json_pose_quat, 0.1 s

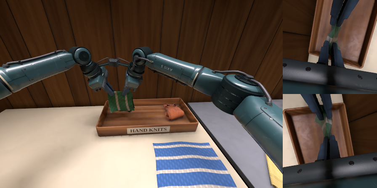R 619 42 958, 32 39 -86, 94 -1 34, 3. L 621 106 960, 32 -38 -87, -94 1 -35, 8. Base. Camera 120 -6 1211, 88 -6 -47, -7 -100 0
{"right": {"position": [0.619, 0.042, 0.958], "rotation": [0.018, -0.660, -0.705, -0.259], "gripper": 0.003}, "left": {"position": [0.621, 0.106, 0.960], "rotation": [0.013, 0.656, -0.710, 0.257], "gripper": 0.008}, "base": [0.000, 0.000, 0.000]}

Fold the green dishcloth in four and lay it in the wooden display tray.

{"right": {"position": [0.663, 0.041, 0.945], "rotation": [-0.016, -0.652, -0.702, -0.286], "gripper": 0.000}, "left": {"position": [0.665, 0.107, 0.948], "rotation": [-0.016, 0.644, -0.709, 0.287], "gripper": 0.004}}
